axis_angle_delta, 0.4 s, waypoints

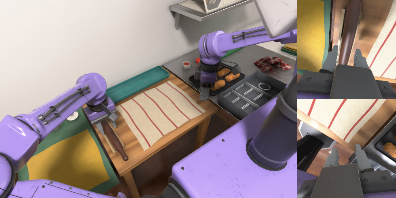R 354 -168 912, 0 0 -100, 73 -68 0, 42. L 461 220 863, 0 1 -100, 4 -100 -1, 41. Base. Camera 21 253 1399, 63 -32 -71, -52 -85 -7

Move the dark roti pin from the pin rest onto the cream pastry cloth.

right position: 0.0 0.0 0.0; rotation: -0.68 -0.19 0.71 0.2
left position: 0.1 -0.1 -1.5; rotation: -0.46 -0.87 0.19 0.2
base: 0.0 0.0 0.0
